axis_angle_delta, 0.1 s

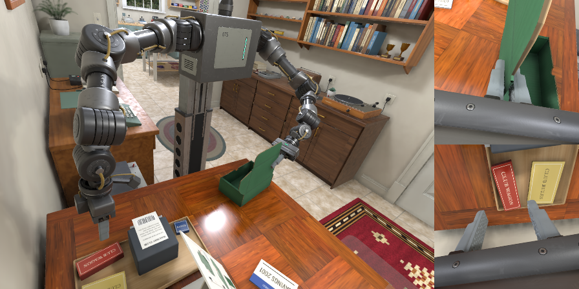R 433 -716 156, 0 -9 -100, 100 -4 0, 59. L 516 -60 145, 1 -86 -50, -100 -1 0, 8. Base. Camera 874 -783 668, -59 62 -52, 66 74 13

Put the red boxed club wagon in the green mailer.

right position: 0.0 0.0 -2.1
left position: 0.0 0.0 0.1; rotation: -0.95 0.06 -0.29 0.2; gripper: 0.4
base: 0.0 0.0 0.0
